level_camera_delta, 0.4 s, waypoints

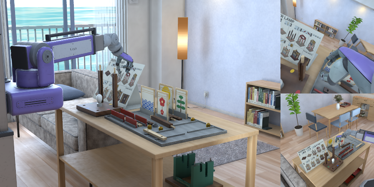R -97 361 2312, -13 96 26, 85 -3 53, 31, tips 15 25 121, 24 73 123, 6 70 123, -9 31 78, -18 32 70. Base. Camera 1399, 0 21 98, 100 1 0

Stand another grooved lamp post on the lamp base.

R594543388508505507499t500500501i500497500m501500500r501500499l500500500 B500500500
